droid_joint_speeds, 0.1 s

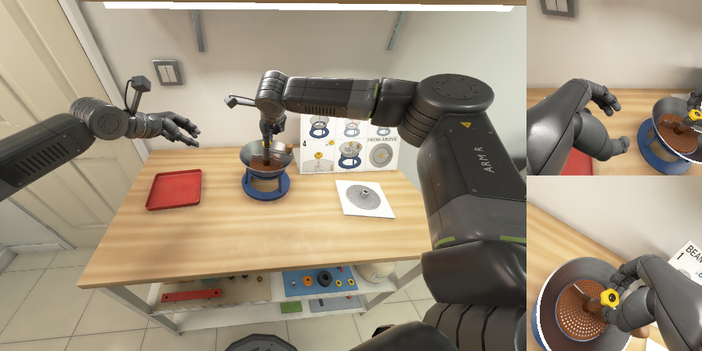R joints 109 38 -106 89 68 -76 78, 594 -230 194, -1 -1 -100, 91 -41 0, 21, tips 14 29 124, 23 66 125, 5 64 125, -10 40 60, -21 40 55. L joints 92 29 -84 79 87 -41 62, 614 -10 243, -6 -70 -71, -100 9 0, 40, tips 15 -19 124, 24 -74 125, 7 -75 125, -10 -41 66, -21 -39 60. Torso joints 313. Base. Head -20 41. Camera 85 -30 550, 69 -25 -68, -34 -94 1

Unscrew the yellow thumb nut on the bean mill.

[-0.20, 0.34, 0.28, -0.18, 0.82, 0.86, -2.39, 0.93, -0.005, -0.011, 0.006, 0.000, 0.000, 0.000, 0.000, 0.000, 0.000, 0.002, 0.004, -0.013, 0.000, 0.000, 0.000, 0.00, 0.00, 0.00, 0.00, 0.00, 0.00, 0.00, 0.58, 0.000, 0.000, 0.000, 0.000, 0.000, 0.000, 0.000, 0.000, 0.000, 0.000, 0.000, 0.000, 0.000, 0.000, 0.000, 0.000, 0.000, 0.000, 0.00, 0.00, 0.00]
